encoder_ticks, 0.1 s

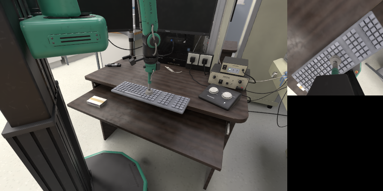R joints -14 21 70 79 20 9 -8, 352 87 775, 1 5 -100, 3 -100 -5, 0. Torso joints 803. Camera 48 -501 1168, 36 77 -53, 91 -42 0
1891,2290,2845,2950,2279,2145,1959,0,803

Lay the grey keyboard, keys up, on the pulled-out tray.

2004,2304,2833,2938,2221,2164,1899,0,803
